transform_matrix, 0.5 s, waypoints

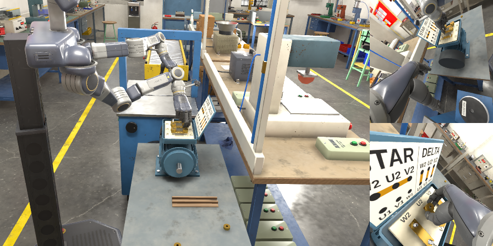R 550 -93 993, 0 1 -100, -3 -100 -1, 19, tips 14 30 124, 23 65 125, 6 63 125, -10 42 56, -22 42 51. L 592 300 1093, 0 0 -100, -34 94 0, 96, tips 15 12 123, 21 -106 124, 4 -106 125, -13 -107 122, -28 -104 102. Base. Camera 10 -1350 1631, 36 83 -42, 93 -37 5
right matrix: 1.000 -0.028 0.003 0.550 -0.028 -1.000 0.014 -0.093 0.003 -0.014 -1.000 0.993; gripper: 0.019; thumb: 0.014 0.030 0.124; index: 0.023 0.065 0.125; middle: 0.006 0.063 0.125; ring: -0.010 0.042 0.056; little: -0.022 0.042 0.051
left matrix: -0.939 -0.343 0.000 0.592 -0.343 0.939 0.003 0.300 -0.001 0.003 -1.000 1.093; gripper: 0.096; thumb: 0.015 0.012 0.123; index: 0.021 -0.106 0.124; middle: 0.004 -0.106 0.125; ring: -0.013 -0.107 0.122; little: -0.028 -0.104 0.102
base: 0.000 0.000 0.000

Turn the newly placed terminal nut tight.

right matrix: 0.996 0.093 -0.002 0.551 0.093 -0.996 0.010 -0.093 -0.001 -0.010 -1.000 0.994; gripper: 0.026; thumb: 0.014 0.026 0.124; index: 0.023 0.069 0.125; middle: 0.006 0.067 0.125; ring: -0.010 0.042 0.057; little: -0.021 0.041 0.051
left matrix: -0.939 -0.343 -0.001 0.593 -0.343 0.939 0.002 0.300 0.000 0.002 -1.000 1.092
